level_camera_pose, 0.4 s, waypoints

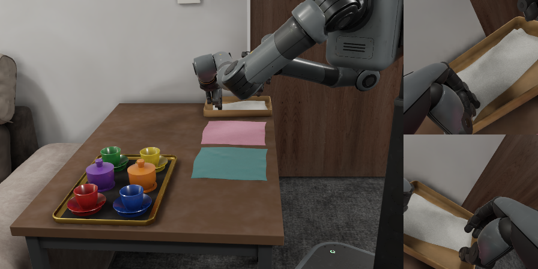R 191 489 1593, -13 99 8, 11 -6 99, 26, tips 17 25 123, 25 68 125, 6 68 125, -13 40 67. L 40 565 1608, 10 99 -4, -11 -3 -99, 0, tips 23 -43 81, 23 -47 124, 6 -44 75, -13 -40 67. Base. Camera 584, -2 38 92, 100 4 0
R548622648487599508511494599026t500500500i500500500m500500500r500500500 L510641652510599496489497401000t500500500i500500500m500500500r500500500 B500500500

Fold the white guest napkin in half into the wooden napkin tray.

Rm500501500 L509642655t500499500i500498501
